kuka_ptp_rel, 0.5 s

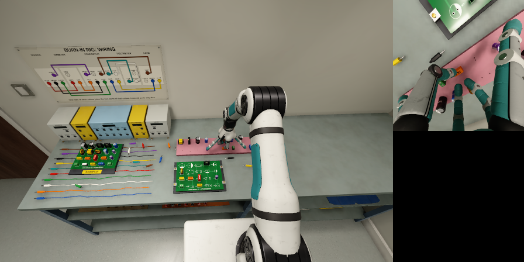R joints 2 54 88 1 38 -3, 650 -19 72, 0 1 -100, 100 0 0, 25, tips 0 -20 146, 110 -36 132, 12 16 146, -12 16 146, -113 -37 129. Torso joints 828. Base. Camera 22 183 921, 66 -3 -75, -4 -100 0

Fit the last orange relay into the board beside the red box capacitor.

PTP_REL {A1 0.44, A2 1.98, A3 -1.72, A4 0.00, A5 -0.26, A6 -0.43}
GRIP(25.7)
